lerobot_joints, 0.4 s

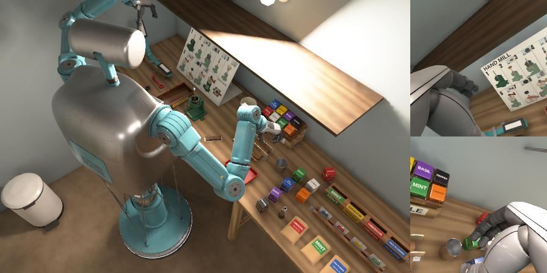R joints 1 44 15 129 17 -107 58, 371 -470 1033, 1 0 -100, 59 -81 1, 36, tips 15 21 124, 24 72 125, 6 72 125. L joints 95 52 -57 108 71 -99 48, 494 263 1275, 0 0 -100, -100 0 0, 96, tips 15 12 123, 21 -106 124, 4 -106 125. Torso joints 399. Base. Camera -390 -663 2069, 49 33 -81, 56 -83 -1
{"right_j1.pos": 0.9, "right_j2.pos": 44.3, "right_j3.pos": 15.0, "right_j4.pos": 128.8, "right_j5.pos": 17.4, "right_j6.pos": -107.3, "right_j7.pos": 57.9, "right_grip.pos": 38, "right_thumb_x.pos": 15.3, "right_thumb_y.pos": 20.8, "right_thumb_z.pos": 123.9, "right_index_x.pos": 23.7, "right_index_y.pos": 71.9, "right_index_z.pos": 125.2, "right_middle_x.pos": 6.5, "right_middle_y.pos": 72.2, "right_middle_z.pos": 125.0, "left_j1.pos": 95.1, "left_j2.pos": 52.5, "left_j3.pos": -57.3, "left_j4.pos": 107.8, "left_j5.pos": 71.0, "left_j6.pos": -99.0, "left_j7.pos": 47.7, "left_grip.pos": 100, "left_thumb_x.pos": 15.2, "left_thumb_y.pos": 12.0, "left_thumb_z.pos": 123.1, "left_index_x.pos": 21.2, "left_index_y.pos": -105.7, "left_index_z.pos": 124.2, "left_middle_x.pos": 4.1, "left_middle_y.pos": -106.2, "left_middle_z.pos": 125.3, "t1.pos": 398.5, "forward.pos": 0.0, "left.pos": 0.0, "turn_left.pos": 0.0}

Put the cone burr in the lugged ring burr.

{"right_j1.pos": -11.4, "right_j2.pos": 40.0, "right_j3.pos": 31.5, "right_j4.pos": 123.8, "right_j5.pos": 11.4, "right_j6.pos": -106.6, "right_j7.pos": 62.3, "right_grip.pos": 38, "right_thumb_x.pos": 15.5, "right_thumb_y.pos": 20.7, "right_thumb_z.pos": 123.9, "right_index_x.pos": 23.7, "right_index_y.pos": 71.8, "right_index_z.pos": 125.2, "right_middle_x.pos": 6.5, "right_middle_y.pos": 72.6, "right_middle_z.pos": 124.8, "left_j1.pos": 95.1, "left_j2.pos": 52.4, "left_j3.pos": -57.3, "left_j4.pos": 107.7, "left_j5.pos": 70.9, "left_j6.pos": -99.0, "left_j7.pos": 47.7, "left_grip.pos": 100, "left_thumb_x.pos": 15.2, "left_thumb_y.pos": 12.0, "left_thumb_z.pos": 123.1, "left_index_x.pos": 21.2, "left_index_y.pos": -105.7, "left_index_z.pos": 124.2, "left_middle_x.pos": 4.1, "left_middle_y.pos": -106.2, "left_middle_z.pos": 125.3, "t1.pos": 398.5, "forward.pos": 0.0, "left.pos": 0.0, "turn_left.pos": 0.0}
